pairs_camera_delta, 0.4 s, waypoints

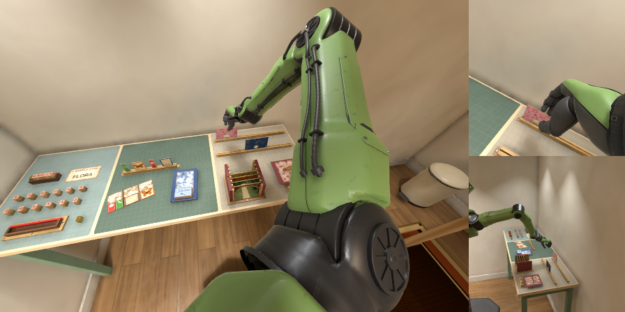R -28 -141 780, -24 50 83, -21 -86 46, 18, tips 15 30 124, 24 63 125, 6 64 125, -10 40 66. Base. Head -43 49. Camera 674, 0 -66 -76

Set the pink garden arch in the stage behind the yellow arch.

position x=-18 y=-83 z=+34 rotation rx=-1.2 ry=+1.7 rz=+0.2 grip=+1 thumb thumb_x=+0 thumb_y=+0 thumb_z=+0 index index_x=+0 index_y=+0 index_z=+0 middle middle_x=+0 middle_y=+0 middle_z=+0 ring ring_x=+0 ring_y=+0 ring_z=+0 | base forward=+0 left=+0 turn_left=+0.0
